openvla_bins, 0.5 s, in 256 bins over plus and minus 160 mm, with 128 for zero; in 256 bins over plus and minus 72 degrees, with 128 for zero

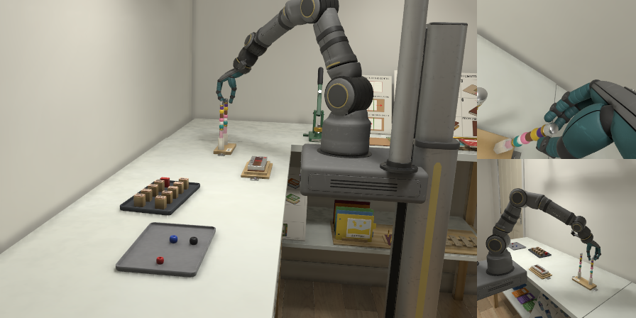R -40 -205 1753, 0 97 23, -87 -12 49, 17, tips 12 24 105, 20 55 106, 5 54 105. Base. Camera 1174, 3 -97 -23

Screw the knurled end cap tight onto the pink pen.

127 127 130 130 60 112 20 128 133 128 128 122 128 128 125 128 128 128 128
